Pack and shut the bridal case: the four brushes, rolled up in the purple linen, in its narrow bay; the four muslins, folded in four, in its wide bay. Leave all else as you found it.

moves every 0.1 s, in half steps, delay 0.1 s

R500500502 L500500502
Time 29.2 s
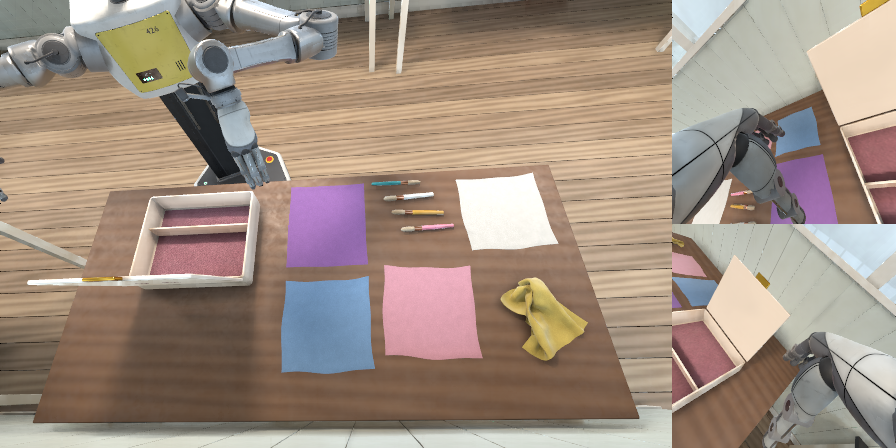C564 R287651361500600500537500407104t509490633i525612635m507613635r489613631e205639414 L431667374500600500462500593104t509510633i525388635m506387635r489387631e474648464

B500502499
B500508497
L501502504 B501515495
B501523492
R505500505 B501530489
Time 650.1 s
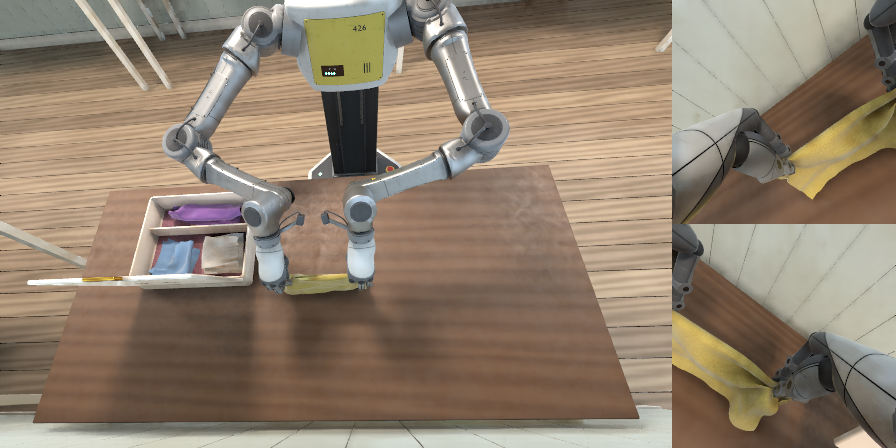C564 R445727320500600499502499400000t517545636i527555636m506556636r489552632e377683405 L495727321500600499498501600000t517457635i524444636m506446636r489448631e574670388

R501514538498500500500t503527489 L501516538498500500500t503475490
R501516538t503527489 L499516536t503475490
R499516536498498500500t503527489 L499516536t503475490
R499518536t503527489 L501518536498500500500t503475490
R499518536498500502500t503527489 L499518538t503475490
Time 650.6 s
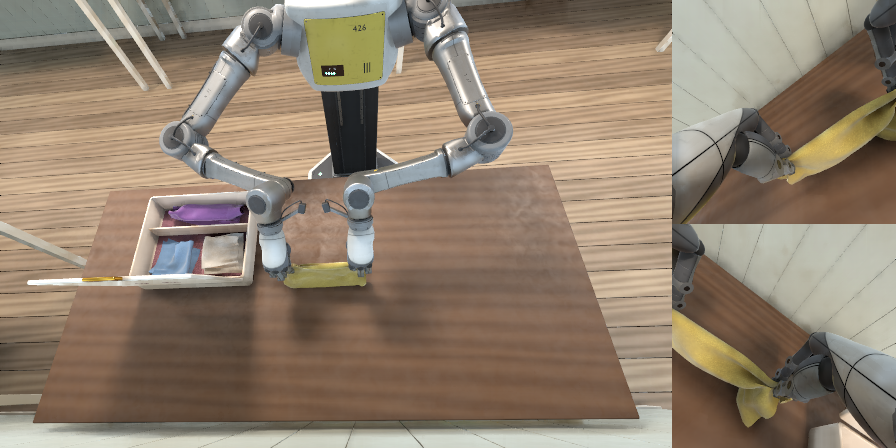C564 R445731329501600497503497400000t517545636i527555636m506556636r489552632e372686411 L495731331500600497498503600000t517457635i524444636m506446636r489448631e577674390

R501518536498500502500t503527489 L499518536498500500500t503475490
R501518536496500499500t503527489 L499520536498500500500t503475490
R499520536t503527489 L499518536496500499500t503475490
R499520536498500500500t503527489 L499518536496500501500t503475490e507514507
R499518536496500499500t503527489 L501520536496500501500t503475490
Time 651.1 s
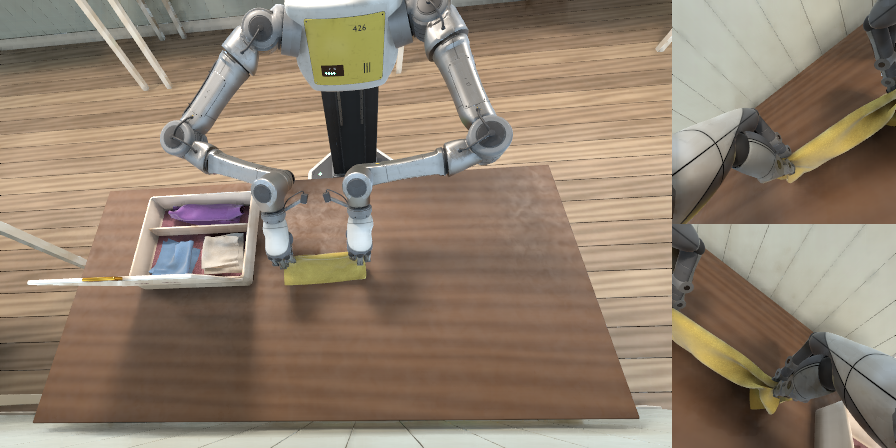C564 R444736339500600494502494400000t517545636i527555636m506556636r489552632e369691417 L494736340500600494497506600000t517457635i524444636m506446636r489448631e580679393

R499520536496500499500t503527489 L501520535496500499500t503475490
R499522534496500501500t503527489 L499522536496500499500t503475490
R501522535496500501500t503527489e489512519 L499522536496500499500t503475490
R501522536496500499500t503527489 L499520534496500499500t503475490
R499520536496500499500t503527489 L499522534496500499500t503475490
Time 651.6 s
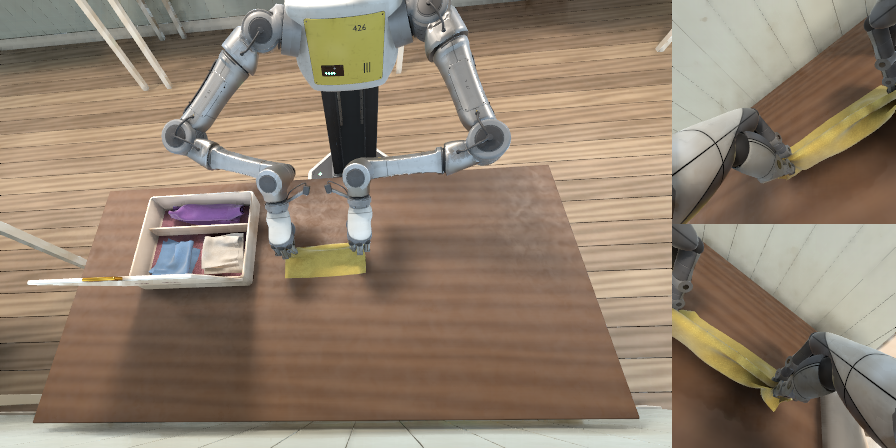C564 R444741348500599489502489401000t517545636i527555636m506556636r489552632e366695423 L494741349500599490497510599000t517457635i524444636m506446636r489448631e581685395

R499522536496500499500t503527489 L499522536496500499500t503475490e501518508
R499520534494500499500t503527489 L499520536496500499500t503475490e501514506
R499520534t503527489 L499520536496500499500t503475490
R501520536496500501500t503527489 L499520534496500499500t503475490
R499520534496500501500t503527489 L501520535496500499500t503475490
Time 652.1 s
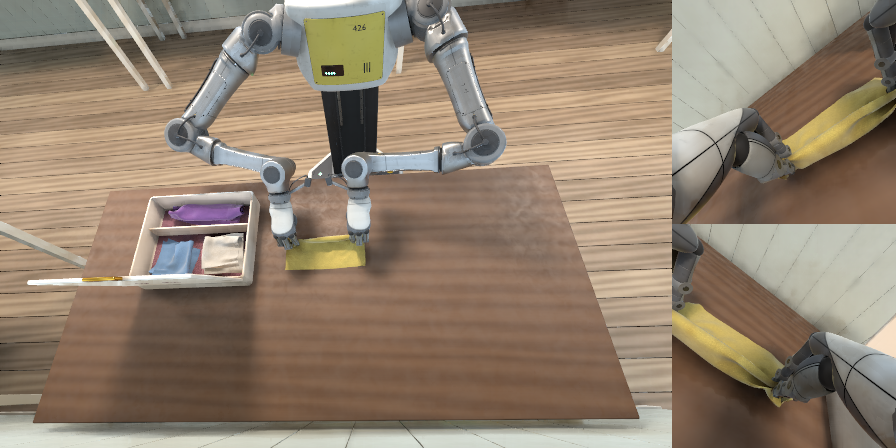C564 R444746356501599486502486401000t517545636i527555636m506556636r489552632e364700429 L494746358501599486497514599000t517457635i524444636m506446636r489448631e581689397

R500518530496500499500t503527489 L502518531496500499500t503475490
R500514526t503527489 L501514524t503475490
R501510518498500500500t503527489 L499510518498500500500t503475490
R500508512t503527489 L500508514t503475490
Rt503527489 Lt503475490
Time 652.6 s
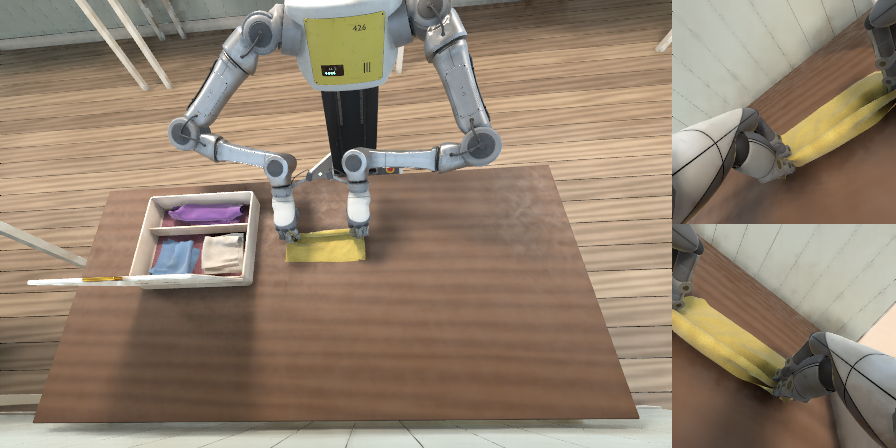C564 R444750363501598483502483402000t517545636i527555636m506556636r489552632e363704435 L494750364501599483498517598000t517457635i524444636m506446636r489448631e581695400

Rt503527489 Lt503475490
Rt503527489 Lt503475490
Rt503527489 Lt503475490
Rt503527489 Lt503475490
R501502504t503523491i495487495m500494497r500501500 L499500504t502479492i498513495m500504497r500499500
R501500506t502514495i496492497m500495498 L499500506t502487495i499508497m500503498r500498500
R501500508t500502498i498499499m500500499r500505500 L501500508t500498499i501497500m501497500r500494500e500496498
R501500510t500501499i499501500m500499500r500503500 L501500508t500500499m501499500r500497500e500496498
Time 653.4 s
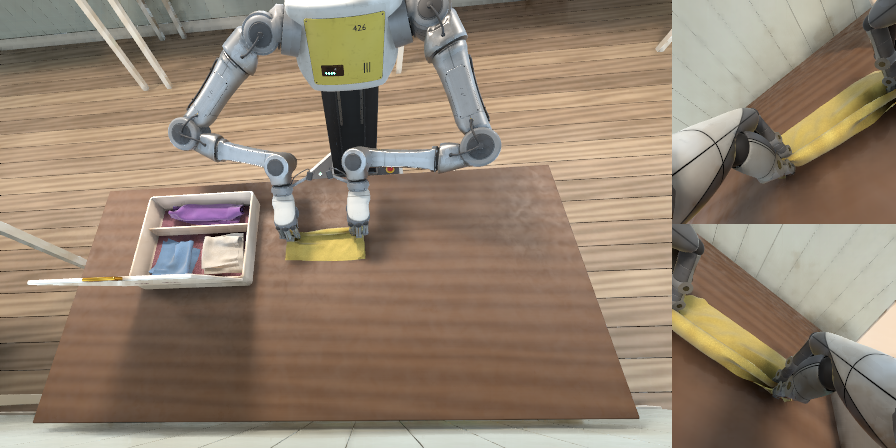C564 R444750364501598483502483402000t517543636i526555636m506555636r489553632e363704435 L494750365501599483498517599000t517457635i525444636m506445635r489447631e581695400

R501500510t500502498i499503500m500502500r500504500 L501500508t500500499i500498499m501497500r500495500
R499500508t501504498i499503499m501500500r500501500 L501500510m500499500r500499500
R499500508t501503498i500506499m501504500r500503500 L501500510t500503500i499498499m500495500r500495500
R501500508t501503498i500506498m500501500r500501500 L499500508t500501500i500499500m500498500r500498500
R501498510t500500499i500508499m500504500r500504500 L499500510t499504500i500496500m500496500r500495500
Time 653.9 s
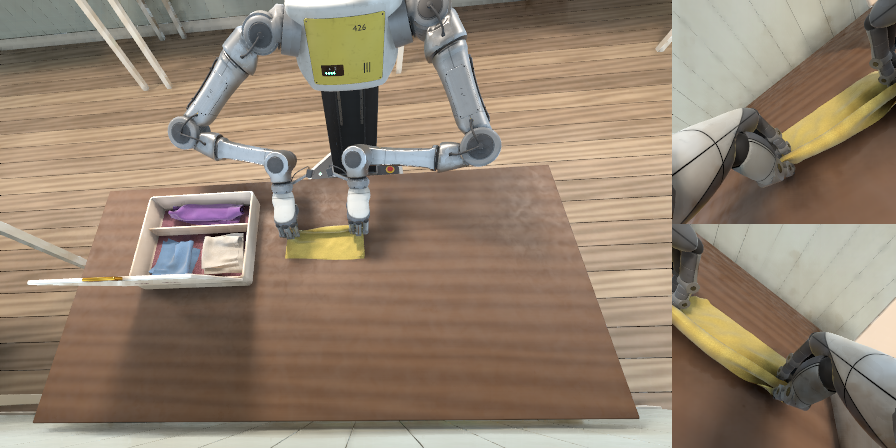C564 R444749366501598483502483402000t517544634i525560635m507558635r489558632e362704437 L494749367501599483498517599003t517459634i525440635m507440635r489440631e581695400

R500496514502500500500t500498499i500503500m500504500e496492497 L500498514502500500500t500501500i500499500m500499500r500499500
R499494520504500501500t499494500i500502501m500507500r500506500 L501496520504500501500t499504500i500496500m500496500r500496500
R501494524506500501500t499495501i500499501m500503500r500504500 L503494525506500501500t500501500i500499500m500499500r500499500
R501490524508500501500t499493501i500503500m500504500r500506500 L501488524508500501500t499504500i500496500m500496500r500496500
R501484522510500501500t499497501i500501500m500501500r500502500 L499484522508500501500t500501500i500499500m499500500r500499500e503488494
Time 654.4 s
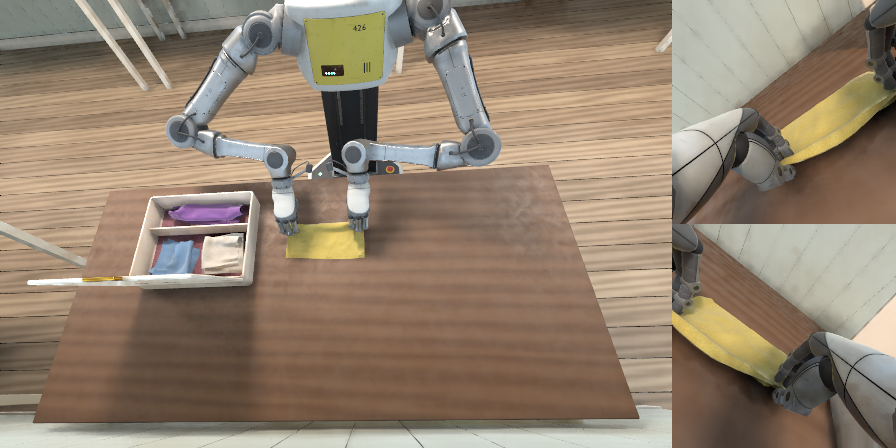C564 R444748371500599487502487401011t516538634i525564635m507564635r489564631e361703437 L494747372500599487497513599009t516462634i525437635m507436635r489437631e582696400

R500480514510500499500t499495500i500504500m500504500r500505500 L500480514508502501500t499504500i500496500m500497500r500496500
R499476504510500499500t500499500i500501500m500501500r500501500 L501476504510500499500t500501500i500499500m500499500r500499500
R501474496508500501500t499496500i500504500m500504500r500504500 L501476496510500499500t499504500i500496500m500496500r500496500
R501476490508500501500t500499500i500501500m500501500r500501500 L501476490508500499500t500501500i500499500m500499500r500499500
R502476486508500501500t499496500i500504500m500504500r500504500 L502476486506500501500t499504500i500497500m500496500r500496500
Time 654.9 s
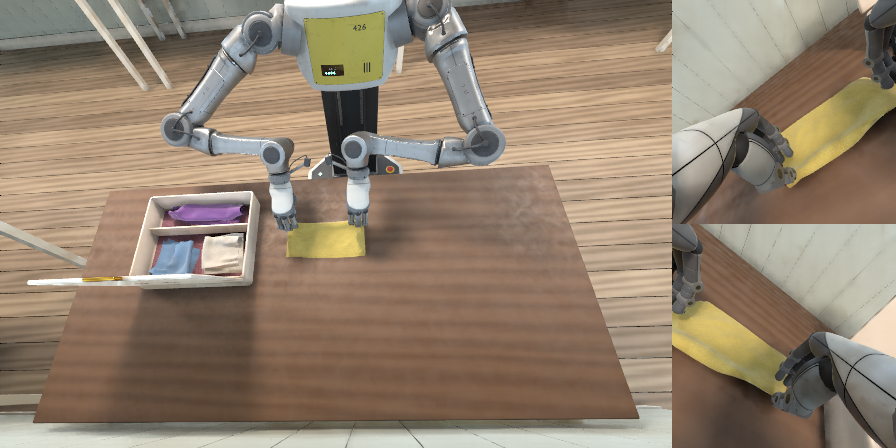C564 R444741372500600495502495400020t516533634i525569635m507568635r489569631e360698433 L494741373500600496498504600018t516466634i525433635m506433635r489432631e582691398

R502476484506500501500t500499500i500501500m500501500r500501500 L502476484506500501500t500501500i500499500m500499500r500499500
R502480486504500501500t499496500i500504500m500504500r500504500 L500480486t499504500i500496500m500496500r500496500
R501486490504500501500t499494500i500506500m500506500r500506500 L499486492504500501500t499506500i500494500m500494500r500494500
R501490496t499493500i500507500m500507500r500507500 L501492496t499508500i500492500m500492500r500492500
Li500494500m500494500r500494500
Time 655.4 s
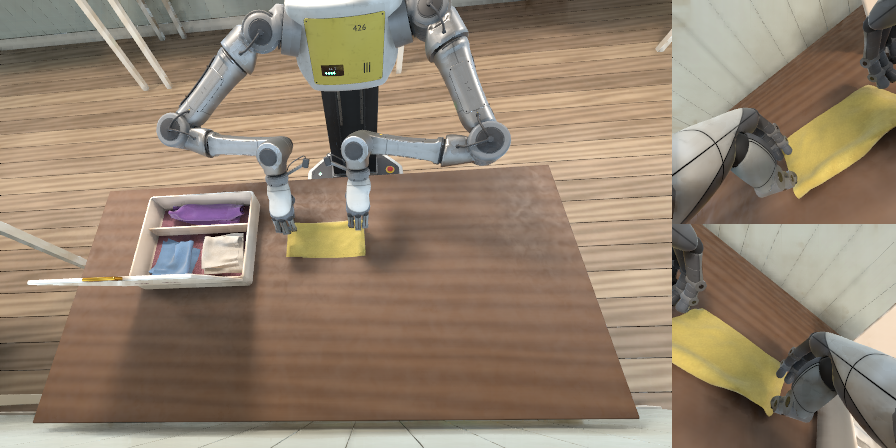C564 R444736369500600500502500400033t515526634i525575635m507575635r488576632e361694428 L494736370499600500498500600031t515473634i525426635m507426635r488425631e583687397

hold
hold
R502502500500498500500 L504500501
R504502501500494500500 L508498501t500501500i500499500m500499500r500499500
R506502499500488500500e494488497 L514496500500502500500
R510502499500484500500t500499500i500501500m500501500r500501500 L520496499
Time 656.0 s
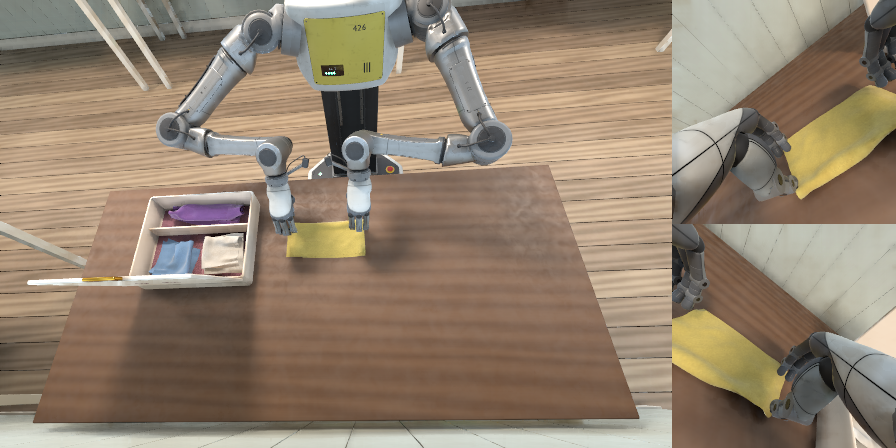C564 R444736368500600500505500400037t514524634i525577635m507577635r488578632e360693428 L495736370499600500498500600038t514476634i525422635m507422635r488422631e584687397

R512502498498478500500 L527494498500502500500t500501500e525484506
R514502498498472500500 L531492498i500499500m500499500r500499500e531480506
R514502498500470498500 L535492497500504500500
R516502498500472498500t500499500 L537492497t500501500
R516500498498472498500 L535492497500504500500
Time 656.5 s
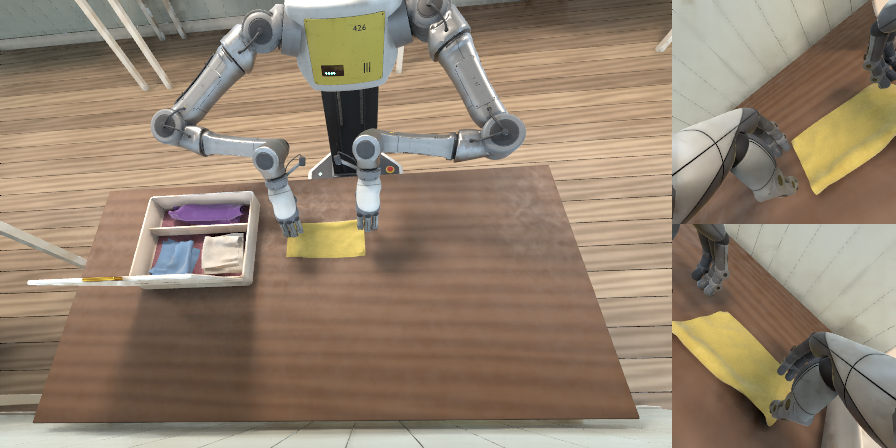C564 R448737367500600500529500404039t514524634i525578635m507578635r488579632e359689428 L503734368499600500501500600040t514477634i525421635m507421635r488421631e593683400

R517502496498470498500t500499500i500501500m500501500r500501500 L535492497t500501500i500499500m500499500r500499500
R515502496500470500500 L535492497500502500500t500501500
R517502496500470500500t500499500i500501500m500501500r500501500 L537492497500502498500t500501500m500499500r500499500
R517504496498470498500r500501500 L537494495500504500500t500501500
R517504496498470498500t500498500i500501500m500501500r500501500 L535494495500504500500t500501500i500499500m500499500r500499500e534478517
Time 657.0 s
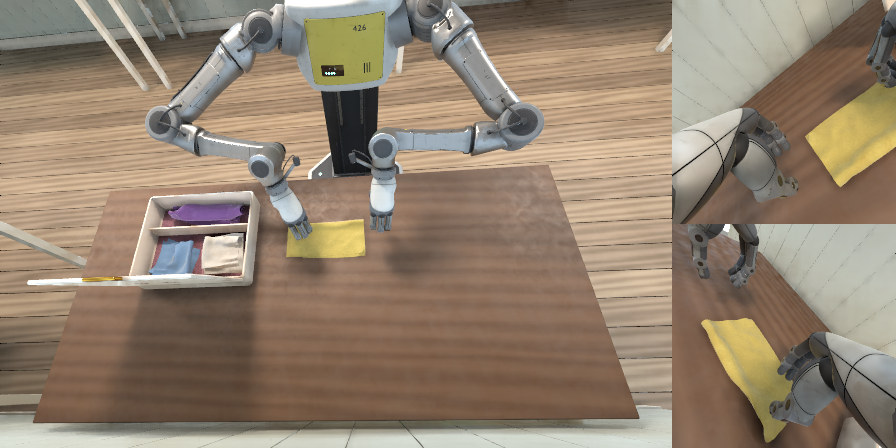C564 R452737366500600499555499416041t514522634i525579635m507579635r488580632e358684426 L512731367500600500504500600042t514478634i525420635m507420635r488420631e603679404

R516502498500470500500m500502500r500501500 L535494495t500501500
R517502496500472500500i500501500r500501500 L535496495500502500500t500501500i500499500m500499500r500499500
R519504495500472500500t500498500i500502500r500502500 L535498493500504500500t500501500
R521504497500470500500m500501500 L535496493500504500500t500502500i500499500m500499500r500499500
R519504497500470500500t500498500i500502500m500502500r500502500 L535498493
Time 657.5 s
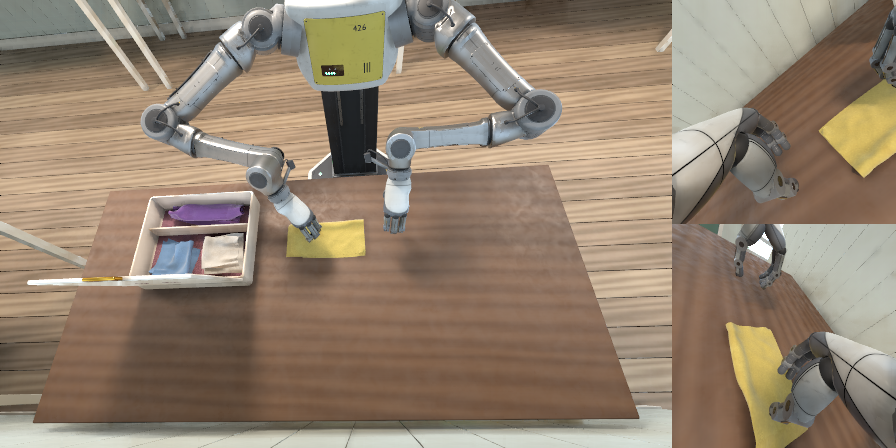C564 R457738364500600499576499435045t514520634i525581635m507581635r488582632e360679421 L522730365500600500507500600044t514479634i525419635m507419636r488418631e612674410

R519504497500470500500e512472473 L535498493500502500500i500499500m500499500r500499500
R519504495500470500500t500498500i500502500m500503500r500503500e514466470 L536498491500504500500t500501500i500499500m500499500r500499500
R521504495502470500500m500501500r500501500e516470470 L536500491500504500500t500501500i500499500m500499500r500499500
R521506495502472500500t500497500i500503500m500503500r500503500e520478471 L535500493t500501500i500499500m500499500r500499500
R519506495500472500500t500499500i500501500m500501500r500501500 L535498493500502500500t500501500i500499500m500499500r500499500
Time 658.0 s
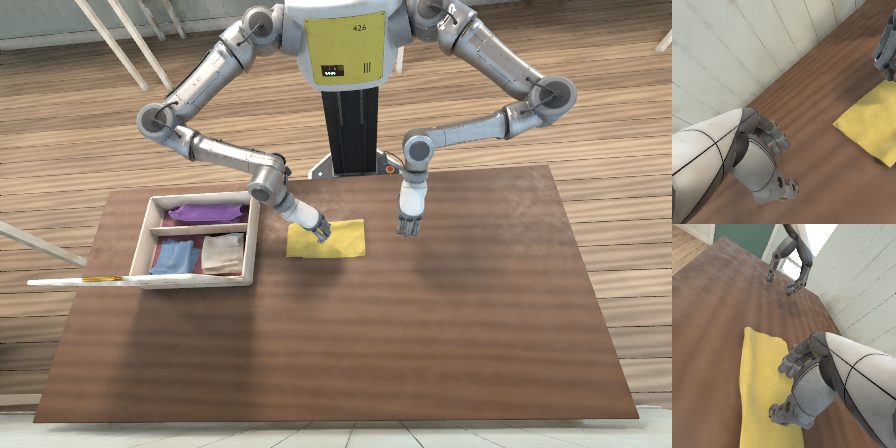C564 R463739363500600500592500460050t513518634i525584635m507584636r488584632e364672413 L532729362500600500510500600047t513481634i525418635m507417636r488417631e620670416

R519506497500470500500t499497500i500503500m499503500r500503500 L535498493500504500500t500501500i500499500m500499500r500498500
R519508497500470500500t500499500i500501500m499501500r500501500 L536500491t500501500i500499500
R521508497500470500500t499497500i500503500m500503500r500503500 L536500491498502500500t500501500i500498500m500499500e521480521
R519512497500470500500 L533498493498504500500t500501500
R516522498500474500500 L533498493500504500500t500502500m500499500r500499500
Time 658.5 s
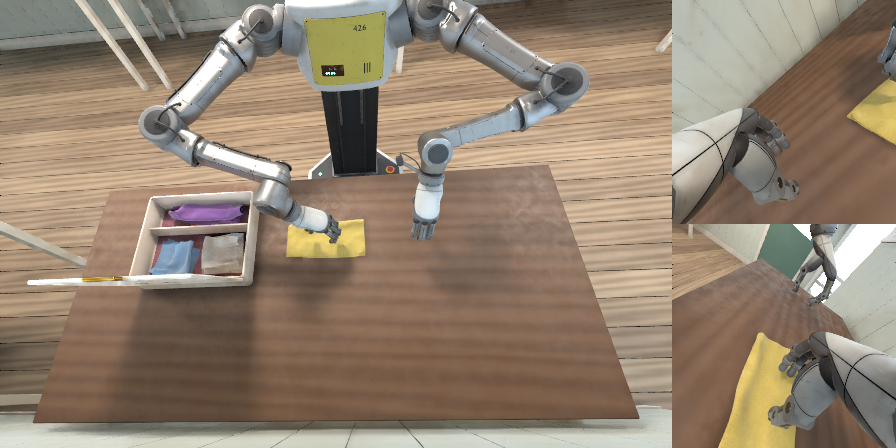C564 R468742361500600500599500487056t513515634i525587635m506587636r488588632e371668405 L541729359501600500513500599050t513482634i525416635m507416636r488415631e626665422

R514532500500476500500 L533500493m500499500
R508532501500484502500 L529498494500502502500m500499500
R502528502 L523498495
R499520504 L514500498500502500500
R498514502 L508500499
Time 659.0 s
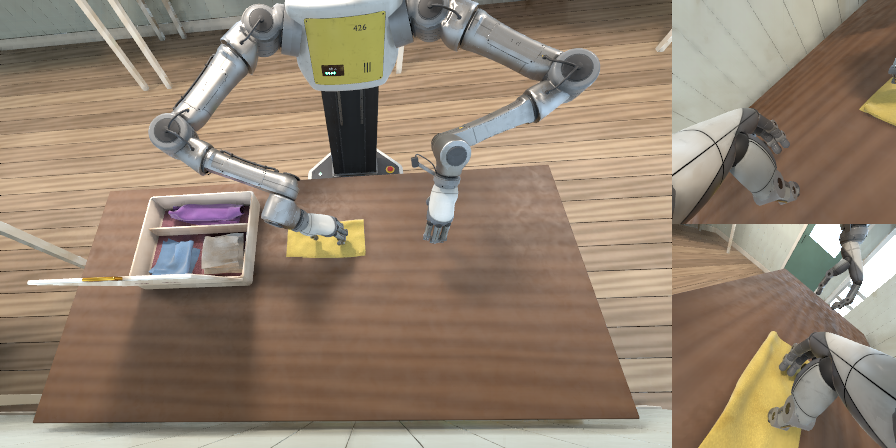C564 R471749361500600500600500502058t513514634i525588635m507588636r488589632e376672402 L549728357500600500515500599053t513484634i525415635m507415636r488414631e630662426

R498506500500500500500
hold
hold
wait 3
L498502502
hold
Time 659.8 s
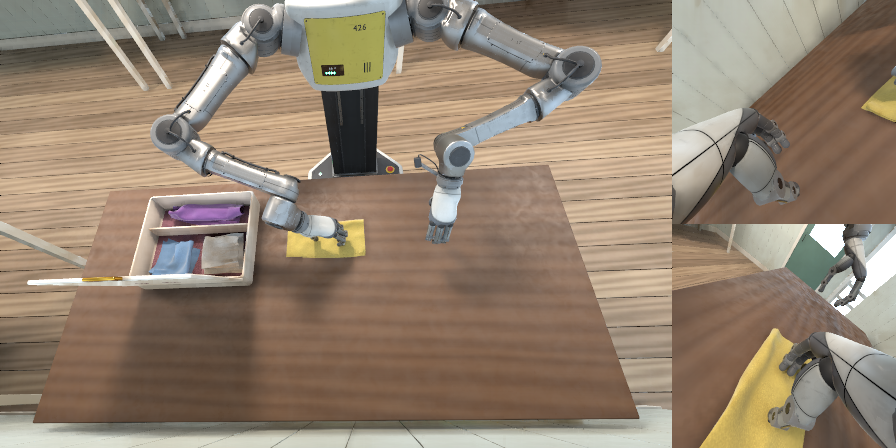C564 R470750361500600500600500502058t513514634i525588635m507588636r488589632e376672402 L550728357500600500515500599053t513484634i525415635m507415636r488414631e630662427

hold
hold
R500502502
R500506502500500498500
R500508502
R500508502
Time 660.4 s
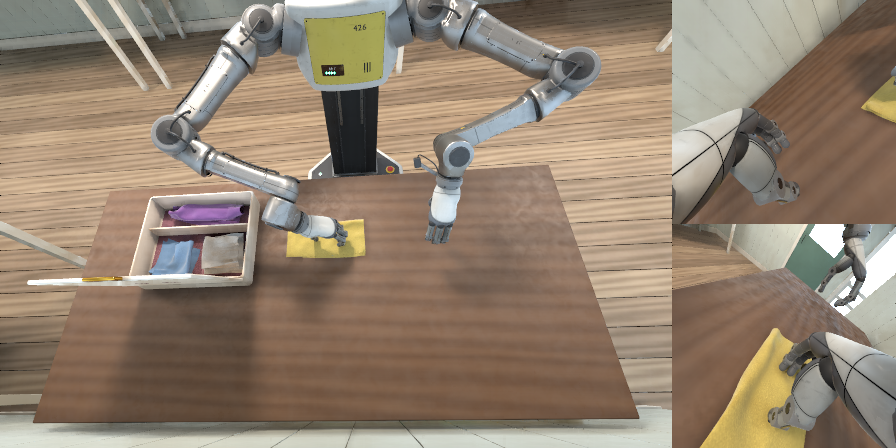C564 R470751361501600500600499502058t513514634i525588635m507588636r488589632e376673403 L550728357500600500515500599053t513484634i525415635m507415636r488414631e630662426

R500508502
R498510502
hold
R498510502
Rm499500500
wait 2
Rt501504500i500497500m500497500r500496500
Rt501505500i500495500m500495500r500495500
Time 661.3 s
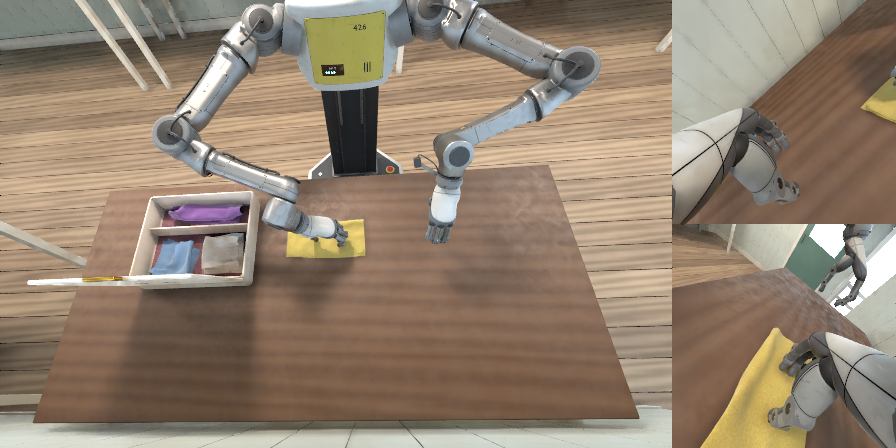C564 R470751361500600500600500502059t513514634i525588635m506588635r488589632e376673403 L550728357500600500515500599053t513484634i525415635m507415636r488414631e630662426

Rr500495500
R498508502t501505500i500495500m500495500r500495500
Ri500495500m500496500r500495500
Rt501505500i500495500m500496500r500495500
Ri500495500m500496500r500494500
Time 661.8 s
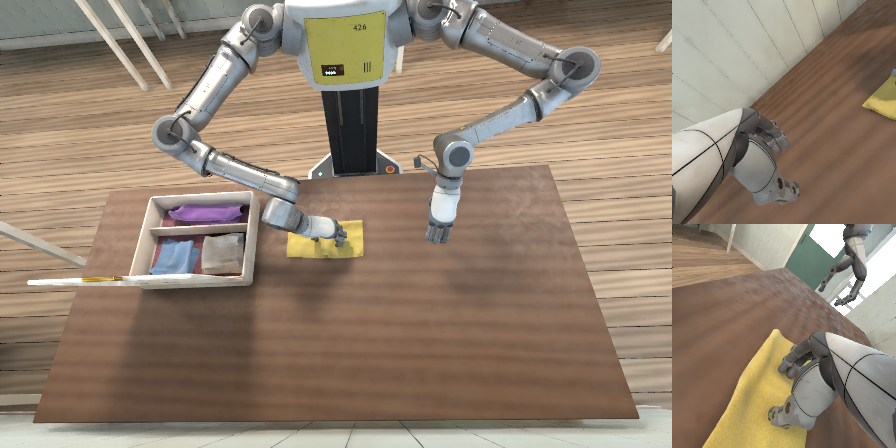C564 R470751360500600500600500502050t513516634i525581635m506582635r488580632e376673403 L550728357500600500515500599053t513484634i525415635m507415636r488414631e630662426

Rt501505500i500495500m500496500r500494500
Rt501505500i500495500m500496500r500494500
Rt501505500i500495500m500496500r500494500
Rt501505500i500495500m500496500r500494500
Rt501506500i500495500m500496500r500494500
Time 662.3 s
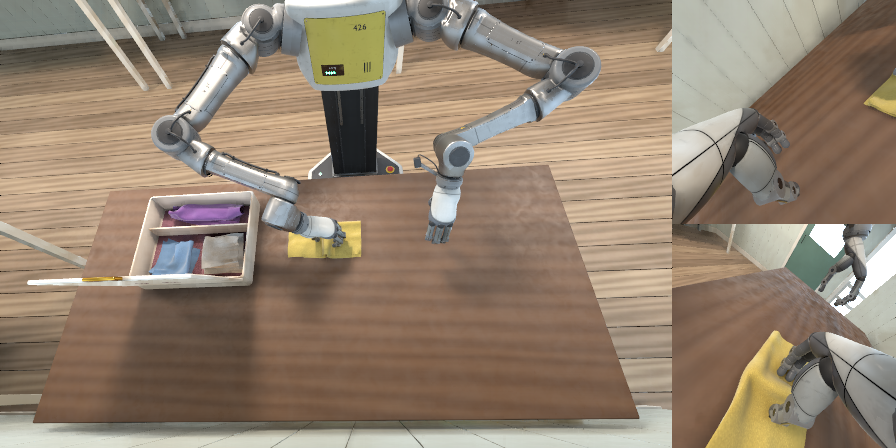C564 R470751360500600500600500502041t513519634i525575636m506576635r488571632e376673403 L550728357500600500515500599053t513484634i525415635m507415636r488414631e630662426

Ri500494500m500496501r500494500
Rt501506500i500494500m500496501r500494500
Rt501506500i500494500m500495500r500494500
Rt501506500i500494500m500495500r500494500
Rt501507500i500494500m500495500r500494500
